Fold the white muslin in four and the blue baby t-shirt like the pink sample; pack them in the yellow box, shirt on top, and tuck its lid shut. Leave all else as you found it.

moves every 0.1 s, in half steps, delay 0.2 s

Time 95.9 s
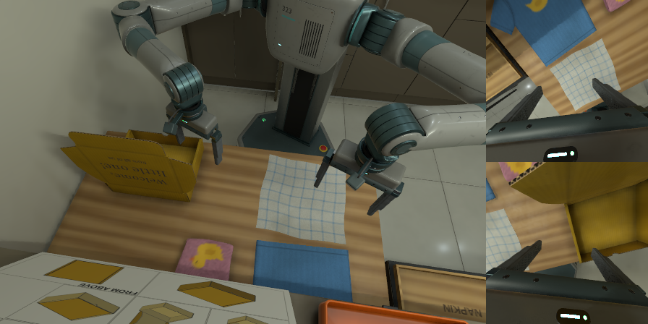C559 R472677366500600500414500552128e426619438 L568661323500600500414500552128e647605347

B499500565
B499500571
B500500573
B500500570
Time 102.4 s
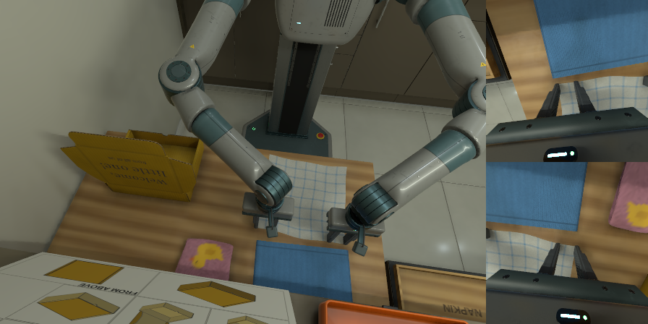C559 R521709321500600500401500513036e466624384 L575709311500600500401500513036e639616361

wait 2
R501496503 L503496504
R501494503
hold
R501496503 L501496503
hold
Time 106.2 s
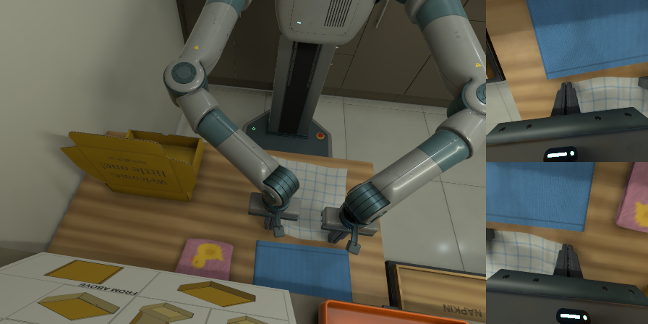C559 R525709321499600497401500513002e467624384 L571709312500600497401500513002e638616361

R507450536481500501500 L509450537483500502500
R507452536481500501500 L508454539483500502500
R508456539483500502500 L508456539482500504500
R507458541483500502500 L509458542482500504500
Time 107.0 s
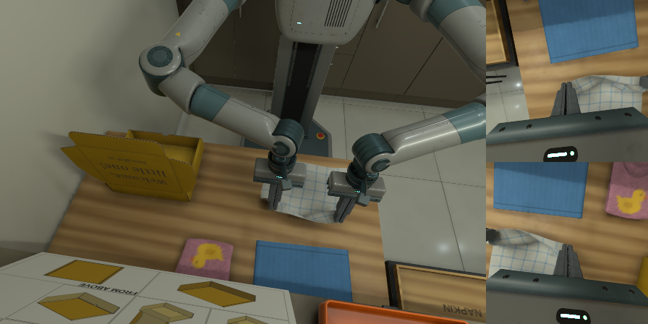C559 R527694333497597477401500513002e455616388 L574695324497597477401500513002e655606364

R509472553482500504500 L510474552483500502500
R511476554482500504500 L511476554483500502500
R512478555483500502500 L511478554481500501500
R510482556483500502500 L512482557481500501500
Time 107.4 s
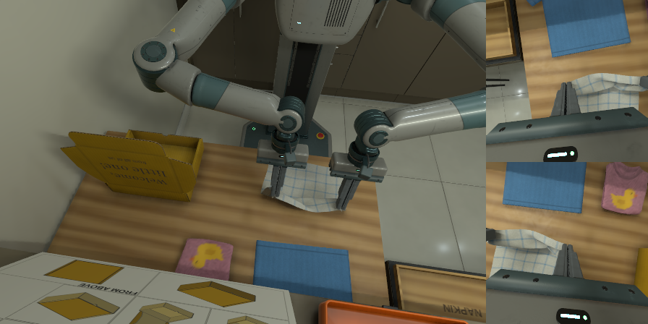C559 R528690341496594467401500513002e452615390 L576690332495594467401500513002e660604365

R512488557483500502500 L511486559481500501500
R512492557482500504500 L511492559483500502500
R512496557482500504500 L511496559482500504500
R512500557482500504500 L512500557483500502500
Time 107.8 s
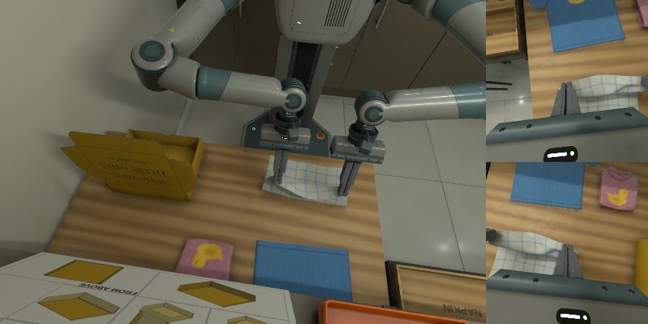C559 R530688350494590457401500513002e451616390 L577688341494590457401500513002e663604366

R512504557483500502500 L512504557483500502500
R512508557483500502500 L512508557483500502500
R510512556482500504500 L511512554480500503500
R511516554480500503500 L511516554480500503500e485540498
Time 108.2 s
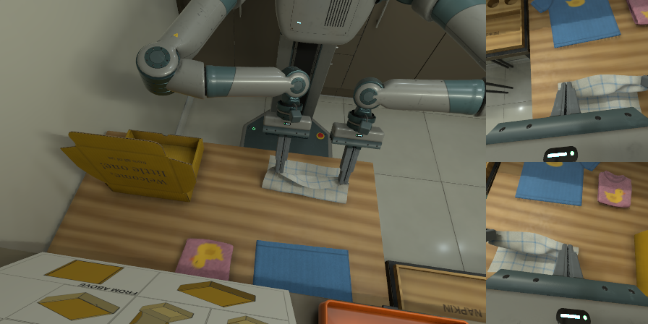C559 R532688358493586449401500513002e452619390 L579688349493586449401500513002e664607367

R512520553480500503500e535534487 L510520552481500501500
R510524552481500501500e542518482 L510522552481500501500
R509526549482500504500e553506475 L508526551483500502500
R508526546485500503500e555504476 L508528546483500502500
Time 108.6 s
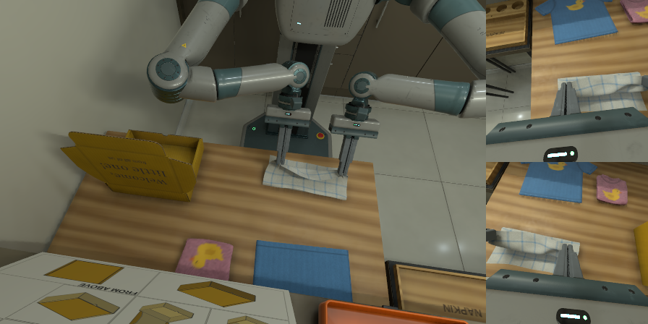C559 R534691368492579439401500513002e459626388 L581691358492579439401500514002e661616366

R506520533489500503500e542504482 L506520533487500502500
Re524502490
hold
hold
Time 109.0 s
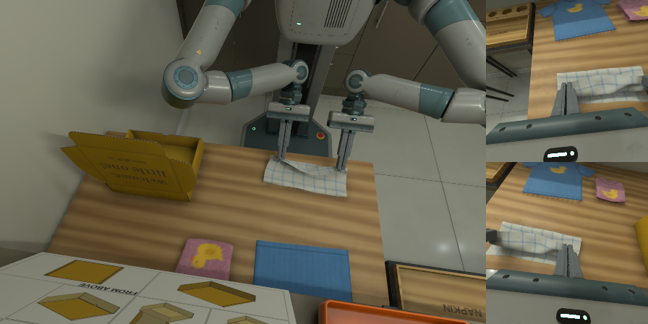C559 R535695373491574433401500513002e466627385 L582695364491574434401500514002e658624367

R499498502
hold
R499492497498500499500 L499494497
R497484489e497472496 L497486489497500501500
R496474479496500500500e500448488 L496474479
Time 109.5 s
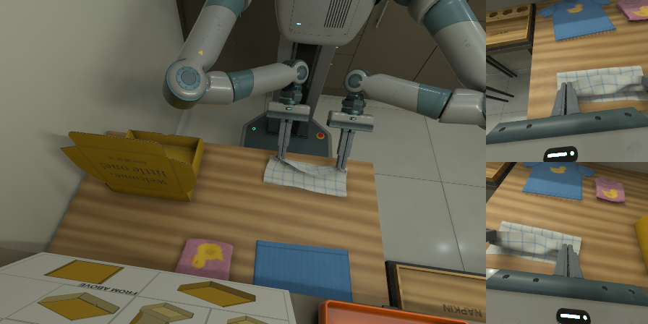C559 R535695373491574433401500513002e466626385 L582695364491574433401500514002e658624367

R495466472e499430486 L493464471496500500500
R495460468 L493458464
R493456464497500501500 L492454461496498500500
R492454461 L491454458
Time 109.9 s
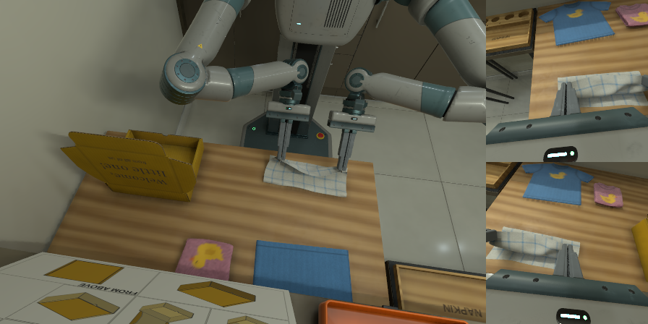C559 R534691369491573432401500513002e466617383 L581691360491573432401500514002e658619366

R491456458496500500500 L492456457496500503500
R491462458 L492464457497500501500
R493472459496500500500 L494472458495500502500
R493482459496500500500 L494482458
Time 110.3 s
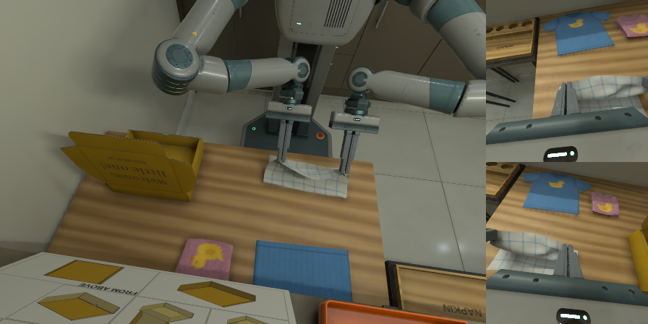C559 R533684362491572431401500513002e463610383 L580684353491572431401500513002e660613366

R494492458 L494492458
R494500458 L492500457
R494508458 L494508458
R495512460 L495512460
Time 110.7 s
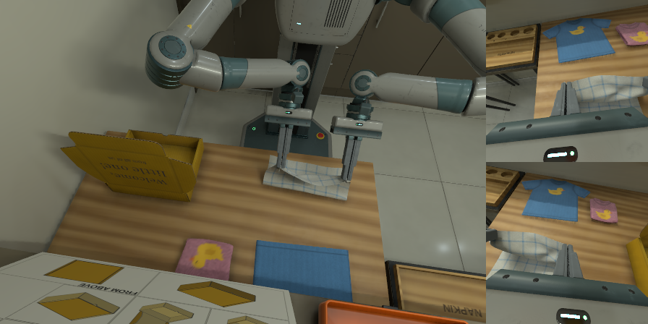C559 R532682355491571430401500513002e461607384 L579682345491570430401500513002e661610366

R495516468 L497514469
R498518483 L498518483
R500520500498500499500 L500520500497500501500
R505524516496500500500 L503524515
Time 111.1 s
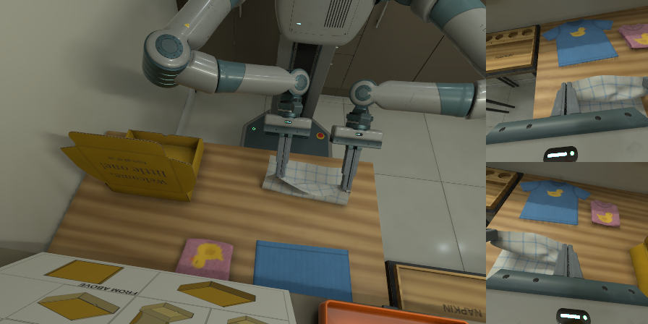C559 R531685349491571430401500513002e459607385 L578685340491571430401500513002e662611366

R507528529 L507528529496500500500
R510532540495500502500 L510532540496500500500
R510534547495500502500 L510534547496500500500
R513534551 L511534550495500502500e484530500
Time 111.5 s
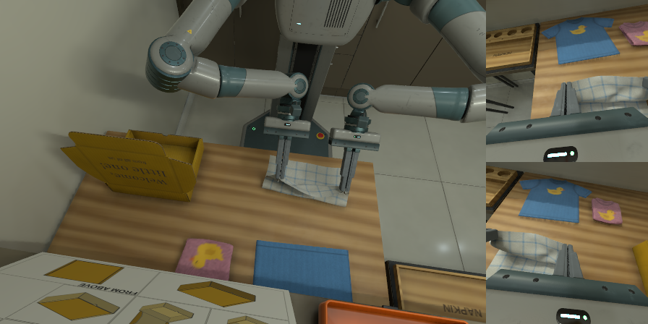C559 R532689353491569428401500513002e461612384 L579689343491569428401500513002e662615367

R511532550496500500500 L507534552e453486482
R508532546496500500500 L505532549496500500500e409432462
R505532544 L505530544496500500500e367398455
R504530541496500500500 L508530539e345392461
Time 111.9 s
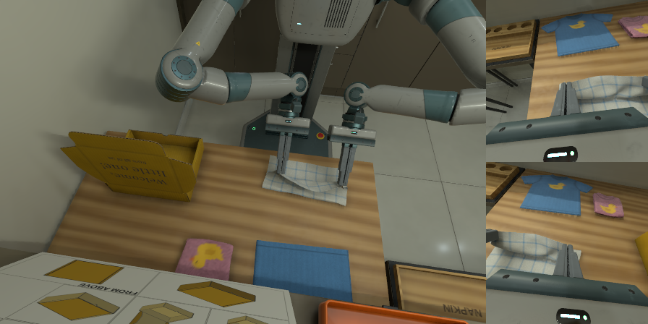C559 R534695360491567427401500513002e465621384 L581695351489567426401499513002e656616365

R504532541e530528496 L509530537e343412473
R505530540497500501500e544510488 L510528535499498497500e370452486
R504528537497500501500e552494481 L507526536499496497500e412494494
R505524532e555486480 L505518528499496497500
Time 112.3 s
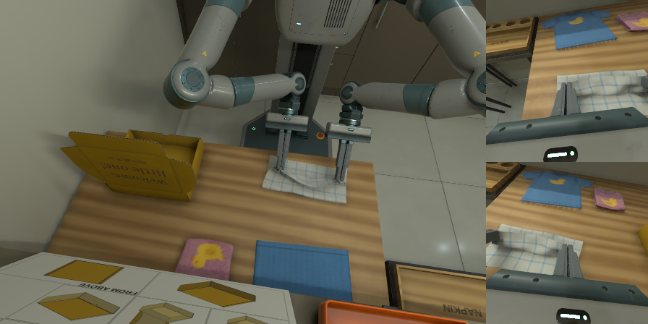C559 R535700367491566425401501513002e470626383 L581700357489565425401499514002e632602359

R505520528497502501500e552488481 L503512520
R504514521e542492487
hold
hold
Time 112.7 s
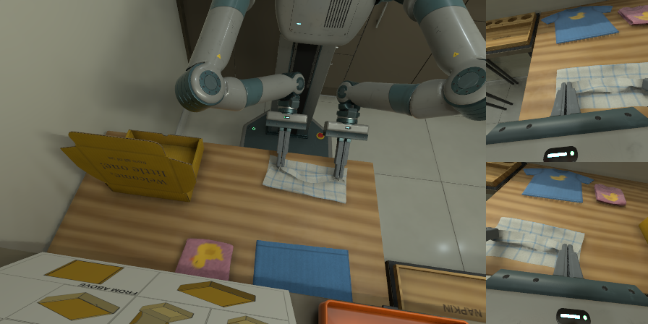C559 R536704371490564424401501513002e479625380 L582703360491565425401500512002e625604359

L499498502
hold
hold
hold
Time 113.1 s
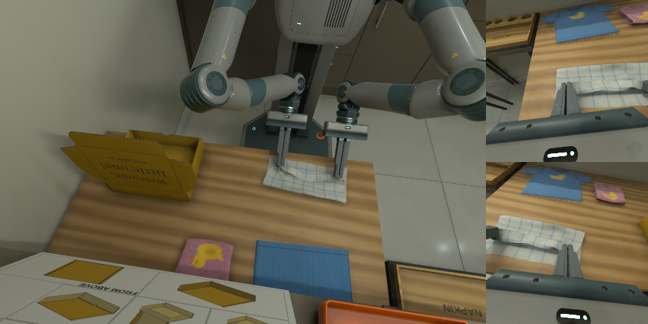C559 R536704372490564424401501514002e480624380 L582703360491565425401500512002e625604359

R500496504502498501510 L502496505503500499510e515502502
R501494507504498500512 L501494510503502499512e523502499
R500490512509498500500 L502490513505502498500e534502501
R503488515510498499508 L503488515507502499508e537502503
R503480523513500498500 L503480520512502500500e548494504
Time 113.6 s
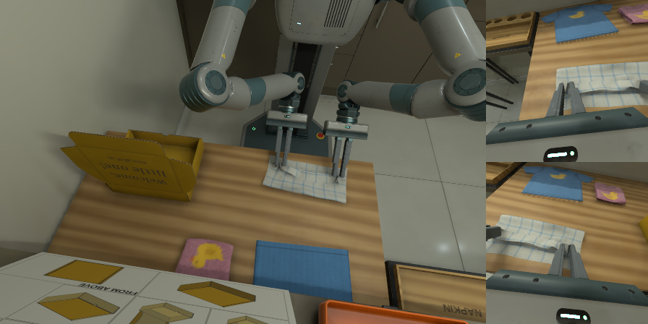C559 R536704373490566425401500513014e480623379 L582703362491567426401501513014e628605359

R504478530517500498508 L505478528516502500508e559492506
R505470532519500499500 L503468531519500499500e568490506
R505464532522500498500 L504464534520500497500
R504462530523500497500 L504462530523500497500e570486510
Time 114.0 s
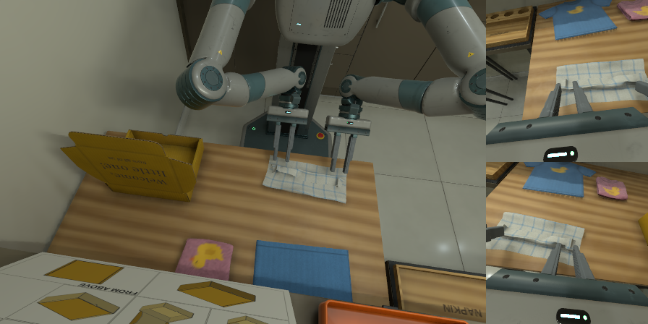C559 R536701376491571430401500513030e478621379 L583700364491571430401500513030e633604360

R502460524525500496500 L502460522525500496500
R501458519527500497500 L500458516527500497500e570462514
R501456514527500497500 L501456514527500497500e557446514
R501456514527500497500 L502456517527500497500
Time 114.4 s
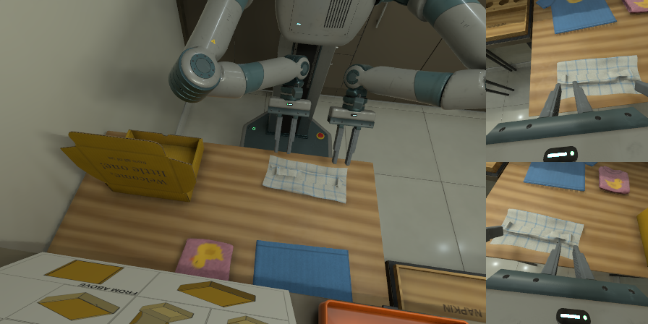C559 R537694380493581442401500513030e474611379 L583693369493581442401501513030e646599361

R501460514527500497500 L501458514527500497500
R500464512527500497500 L500464512527500497500
R501472510527500497500 L500470509527500497500
R502480505
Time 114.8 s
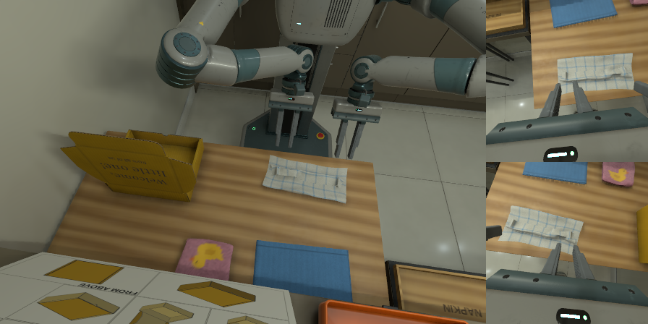C559 R537689382494588453401500513030e469603380 L583687371494588453401500513030e651592363

R501490503511500497500 L500488504
hold
hold
R501498503
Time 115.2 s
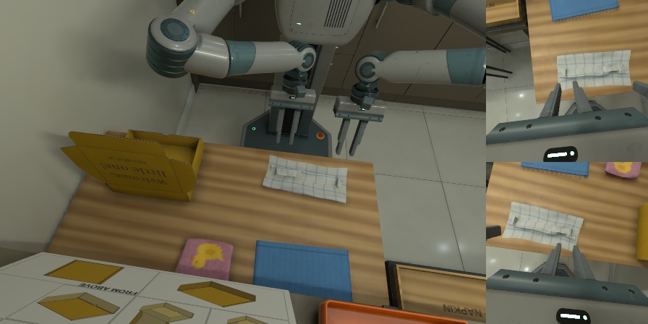C559 R537686383495593463401500513030e464597382 L584684372495593462401500513030e655584365

hold
R500502496504500500500 L497504496504500500500
R496508482512500500500 L496512486513500498500
R494516467520500497496 L493520471522500498496
R492522454525500496500 L489526459525500496500
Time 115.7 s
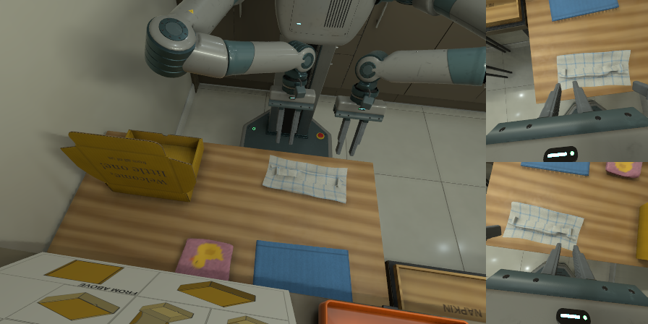C559 R537686382495593464401500513030e463597383 L583685371495593464401500513030e656584365

R490526444525500496494 L486530451527500497500e502496501
R491530438525500496500 L484532447527500497500
R491532438525500496500 L484536447526500499496
R492534441526502494500 L485538450526500499500
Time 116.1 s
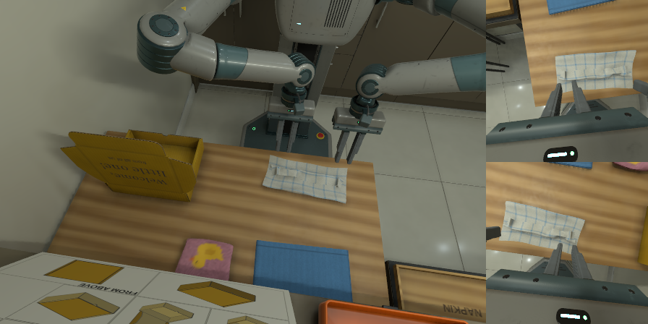C559 R536690375497597477401500513024e458597385 L582689365498597477401501513026e656584365

R493534448526502494496 L487538454526500499500
R494534458525500496500 L489536462526500499500
R495534468520500497500 L492538473522500498500
R498534478513500498500e513520493 L496538482
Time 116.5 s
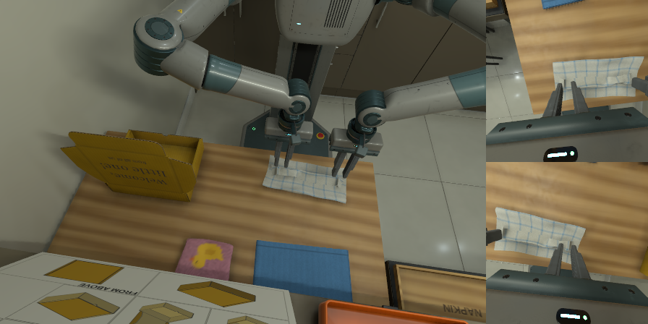C559 R535695366499600490401500513020e457599386 L580695357499600490401500513022e655587364

R499536486e512522495 L498538487505500498497e490526494
R498538492 L499538490500500500497
R498536495 L499536493500500500500
R497532496 L500532496
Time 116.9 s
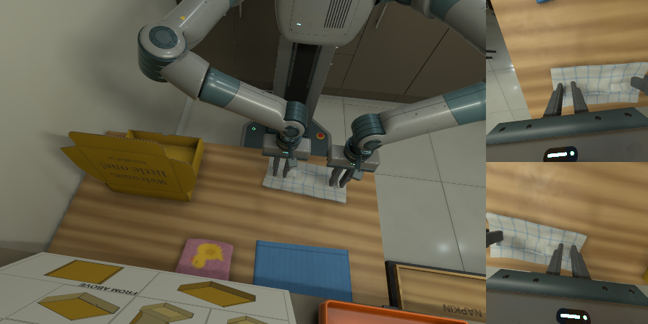C559 R534701361500600500401500513020e458603385 L579701353500600500401500513019e652592363

R499524497 L499522497
L500512500
hold
hold
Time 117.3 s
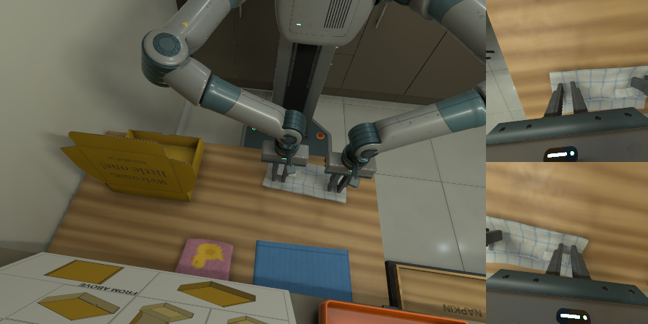C559 R534707360500600500401500513020e459607385 L578707351500600501401500513019e650596362

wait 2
R501500503 L502500501
R500502500502500501500 L502502501498500499500
R500504500
R500504500 L501504503
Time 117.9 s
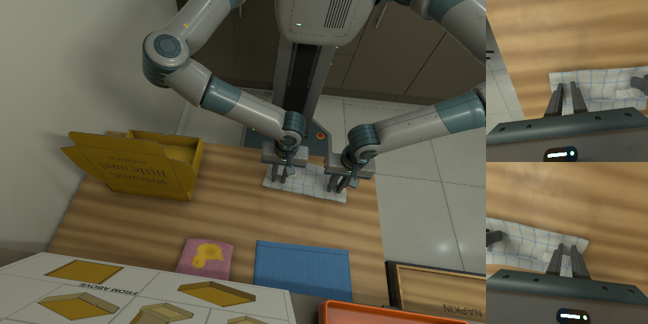C559 R534708360500600500401500513020e459607385 L578708351500600500401500513019e650596362

R501504503 L499504502
R501504503 L499504502
R501504503 L500504500
R499504502 L500504500
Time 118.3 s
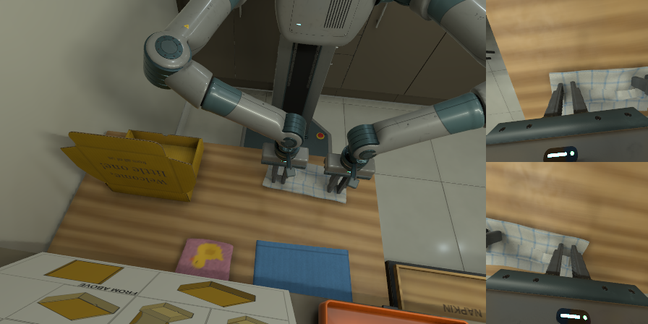C559 R534709360500600501401500513020e460608384 L578709351500600500401500513019e650597362

R499504502 L502504501
R499504502 L501504503
R501498503 L501498503
hold
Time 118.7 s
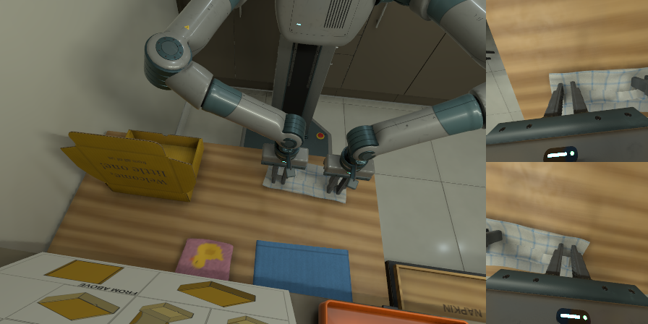C559 R534709360500600500401500513020e460608385 L578709351500600500401500513019e650597362

hold
hold
hold
hold
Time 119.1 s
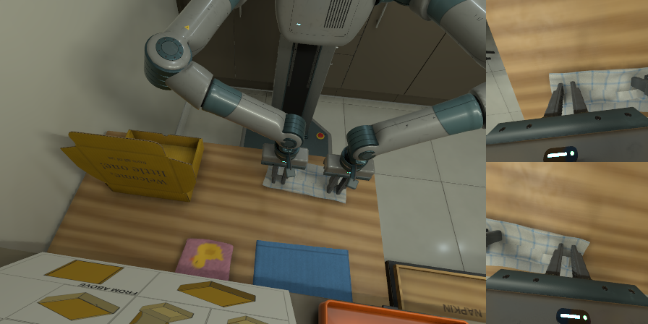C559 R534709360500600500401500513020e460608385 L579709351500600500401500513019e650597362

R501496503 L501496503
R502494505498500499500 L501494507
R501494514 L503494515
R502494522 L503496523
R502496529 L507498529
R503498531 L506498531
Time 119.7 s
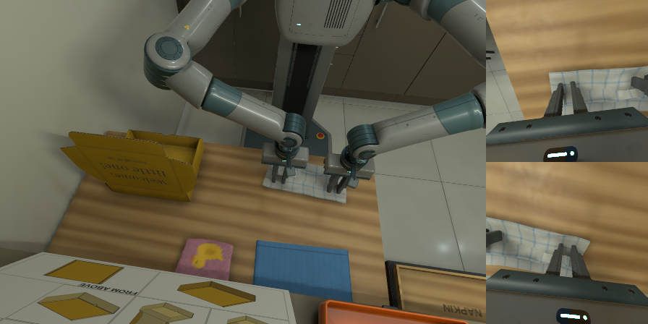C559 R534709361500600500401500513020e459608385 L579709352500600500401500513019e651597362

R505498532 L507498532
R505500532 L506498531
R505498532 L505498532
R505498532 L505498532
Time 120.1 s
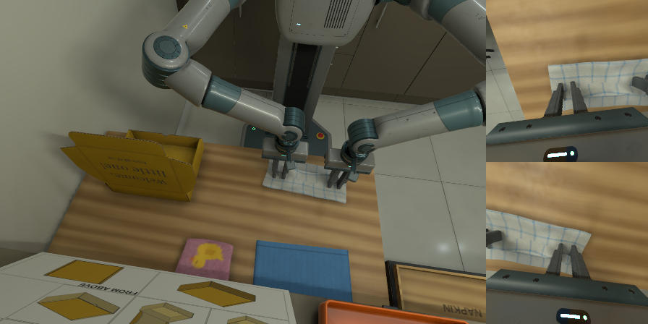C559 R534709366500600500401500513020e458608385 L580709357500600500401500513019e652597363

R505498532 L505498532
R503500531 L506498531
R502500524 L505500524
hold
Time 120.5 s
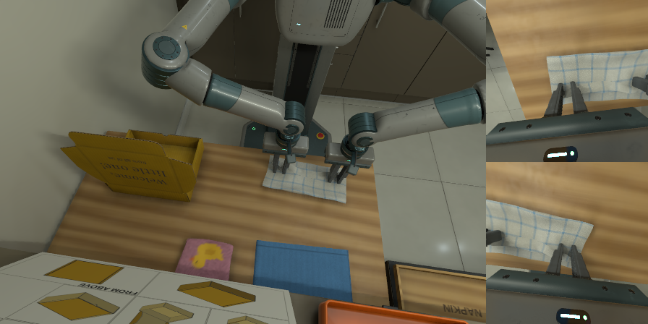C559 R535709371500600500401500513020e458609385 L581709362500600500401500513019e653597363

hold
L501498503
hold
hold
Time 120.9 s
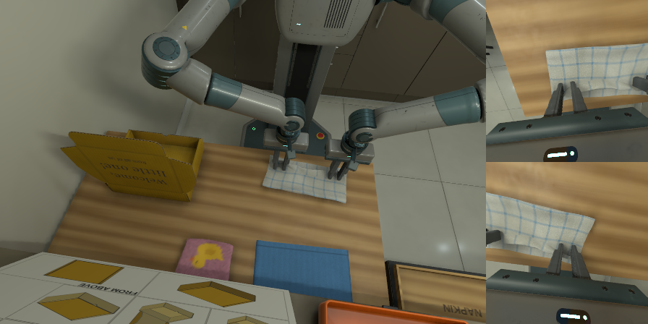C559 R535709373500600500401500513020e458609386 L581709364500600500401500513019e653597363

R502498513 L500498512
R503498523 L503498523502500501500
R505498532 L505498532
R504498534 L506498533e502500501
R504498534 L505498535e500498500
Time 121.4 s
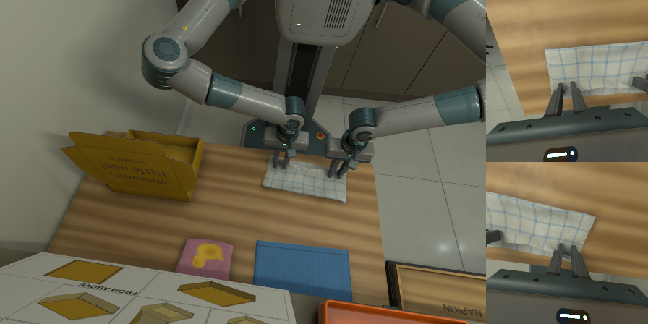C559 R536709375500600500401500513020e458609386 L581709366500600500401500513019e654597363

R504498534 L505498535
R504498534 L505498535
R505498535 L505498535
R504498537 L505498535
